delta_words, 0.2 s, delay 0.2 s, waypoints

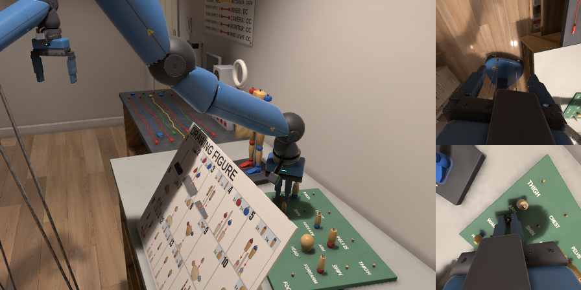R 198 505 807, 9 97 24, 95 -1 -31, 14. L -505 264 1070, 0 100 0, 100 0 -1, 94. Base. Camera 1325, 1 41 91, 100 -3 0

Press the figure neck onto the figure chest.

R left 1 tipleft 1 close 14 L left 1 B500500500
